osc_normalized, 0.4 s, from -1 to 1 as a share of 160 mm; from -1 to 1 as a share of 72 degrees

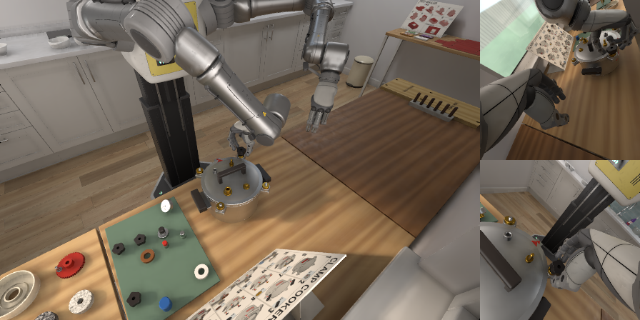R 495 34 159, 0 1 -100, -99 -17 0, 39, tips 14 23 134, 25 78 135, 7 77 135, -11 44 71. L 603 270 231, 0 0 -100, -57 82 0, 32, tips 15 -27 135, 26 -74 136, 7 -75 136, -11 -43 71. Base. Camera 956 -342 703, -55 44 -71, 61 79 2

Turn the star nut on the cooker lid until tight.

[0.004, 0.003, 0.010, 0.000, -0.006, 0.064, 0.46, -0.002, 0.011, 0.002, 0.001, -0.024, 0.001, 0.000, -0.019, 0.001, 0.000, 0.000, 0.000, -0.001, 0.003, 0.000, 0.000, 0.000, 0.000, 0.39, 0.000, 0.000, 0.000, 0.000, 0.000, 0.000, 0.000, 0.000, 0.000, 0.000, 0.000, 0.000, 0.000, 0.000, 0.000]
